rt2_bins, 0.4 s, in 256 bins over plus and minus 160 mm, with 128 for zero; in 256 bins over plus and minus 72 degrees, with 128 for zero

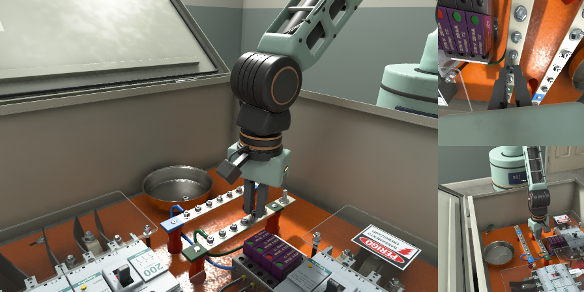R 718 -59 695, 1 0 -100, 34 -94 0, 9. Camera 1042 218 1005, -61 -69 -39, -76 65 2

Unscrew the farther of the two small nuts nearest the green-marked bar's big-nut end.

0 128 128 128 128 128 119 178
